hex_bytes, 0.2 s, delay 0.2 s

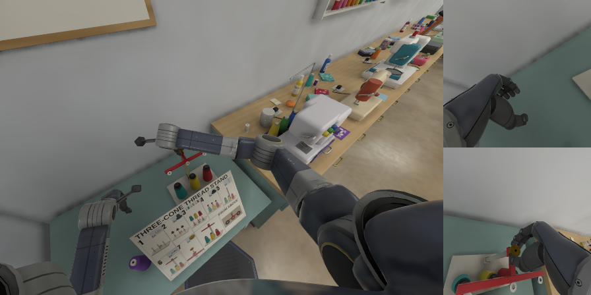R -188 528 407, -1 100 0, -14 0 99, 20, tips 14 29 125, 24 62 126, 7 64 125, -10 41 57, -21 40 52. L -400 635 198, 0 100 0, 70 0 -72, 50, tips 15 -15 124, 21 -79 126, 4 -79 125, -12 -80 122, -27 -82 109. Base. Camera 822, 0 78 62, 100 0 0

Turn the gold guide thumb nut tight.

800800800800800800F318008008008008008008008008007F580D7F58008008008008008008008008007AC800800800800800800800800800800800800800800800800800800
